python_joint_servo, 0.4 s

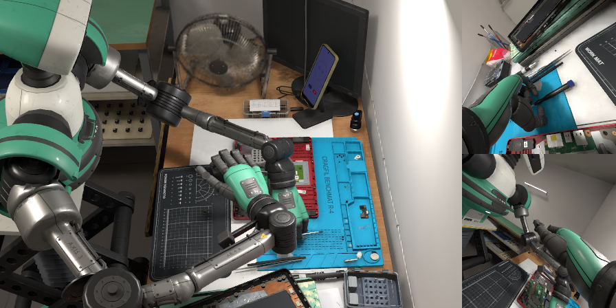R joints 75 58 -74 93 -19 83 93, 397 -118 244, -38 61 -69, -24 66 71, 0, tips 64 96 80, 23 80 105, 5 84 111, -14 78 105, -31 69 91. L joints 51 8 -48 69 60 -67 -44, 527 -72 3, 0 -1 -100, -16 99 -1, 14, tips 17 -27 106, 17 -67 107, 6 -44 74, -10 -40 66, -21 -39 60. Torso joints 225. Base. Camera 446 -1099 1246, -2 73 -68, 100 -3 -6
right.servo_j([1.310, 1.015, -1.289, 1.616, -0.332, 1.451, 1.631])
right.gripper.move(0.000)
right.move_thumb(0.064, 0.096, 0.080)
right.move_index(0.023, 0.080, 0.105)
right.move_middle(0.005, 0.084, 0.111)
right.move_ring(-0.014, 0.078, 0.105)
right.move_little(-0.031, 0.069, 0.091)
left.servo_j([0.889, 0.131, -0.846, 1.213, 1.049, -1.172, -0.767])
left.gripper.move(0.014)
left.move_thumb(0.017, -0.027, 0.106)
left.move_index(0.017, -0.067, 0.107)
left.move_middle(0.006, -0.044, 0.074)
left.move_ring(-0.010, -0.040, 0.066)
left.move_little(-0.021, -0.039, 0.060)
torso.move(0.225)
base.move(0.000, 0.000, 0.000)

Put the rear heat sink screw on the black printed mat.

right.move_thumb(0.065, 0.096, 0.080)
right.move_ring(-0.014, 0.079, 0.105)
left.servo_j([0.909, 0.142, -0.836, 1.263, 1.050, -1.216, -0.726])
left.gripper.move(0.005)
left.move_thumb(0.017, -0.031, 0.106)
left.move_index(0.018, -0.059, 0.108)
left.move_middle(0.006, -0.043, 0.074)
